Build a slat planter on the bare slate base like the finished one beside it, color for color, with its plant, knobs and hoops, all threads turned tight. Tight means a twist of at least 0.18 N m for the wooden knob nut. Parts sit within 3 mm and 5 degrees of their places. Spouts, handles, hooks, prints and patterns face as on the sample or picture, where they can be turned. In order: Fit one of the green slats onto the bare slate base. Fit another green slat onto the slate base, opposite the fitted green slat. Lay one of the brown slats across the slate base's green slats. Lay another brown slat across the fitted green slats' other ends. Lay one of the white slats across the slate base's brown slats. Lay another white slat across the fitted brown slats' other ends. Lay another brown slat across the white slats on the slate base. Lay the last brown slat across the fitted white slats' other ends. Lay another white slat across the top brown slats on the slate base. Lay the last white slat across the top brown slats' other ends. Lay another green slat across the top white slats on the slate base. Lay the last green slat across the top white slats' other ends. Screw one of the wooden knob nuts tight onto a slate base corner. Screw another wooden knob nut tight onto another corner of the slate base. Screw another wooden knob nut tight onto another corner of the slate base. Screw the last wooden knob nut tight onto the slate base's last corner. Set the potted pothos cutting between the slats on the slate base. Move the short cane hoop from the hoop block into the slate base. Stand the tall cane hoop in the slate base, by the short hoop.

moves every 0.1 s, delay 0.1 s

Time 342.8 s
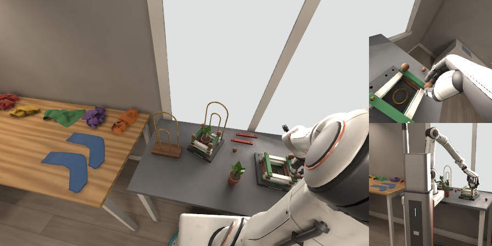C545 R627659333500600501598500479017t520548677i534583678m509589677r486558592l470556583e543529269

R502499501499545500500i497488496r500500496l501501496
R502499501499545500500m500492497r500500496
R503499501499545501500t504522493r500500496l500501497
R503498500500545501500r500501496l500501497
R503498500500545501500
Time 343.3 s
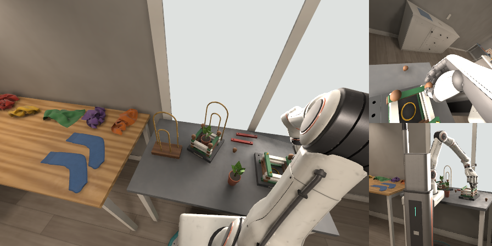C545 R628659333501600500548500412015t520549677i534582678m509588677r486557586l470557577e555536288

R503498500500545500500r499501496l500501497
R503498499500545500500
R502498499501544501500r499501497l500501497
R502498499501544501500
R502498498501545500500r500502498
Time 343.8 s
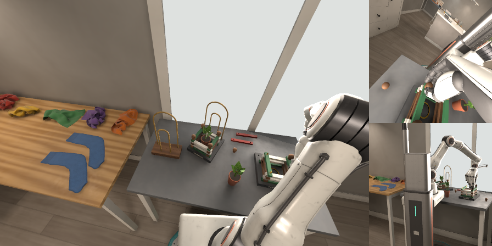C545 R629659332500600499465500406015t520550676i534583678m509589677r486559581l469559573e571546299

R501498498501545500500
R501498498501544500500
R501498498502543500500
R500498498502535500500
R500498499502524500500
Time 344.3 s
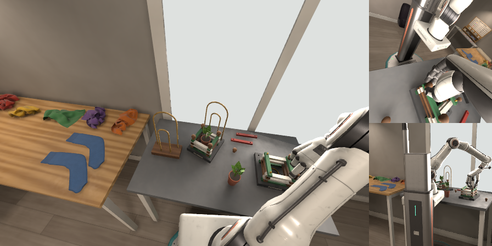C545 R629659331500600499407500463015t520550676i534583678m509589678r486560580l469559572e582551295

R500498499501512500500
hold
hold
Rt504515495i498490497m500492497r500501499
R500498500501499499500t501505499i499497499m500497499
R501498500501497499500t500499500i500501500m500501500r500499500
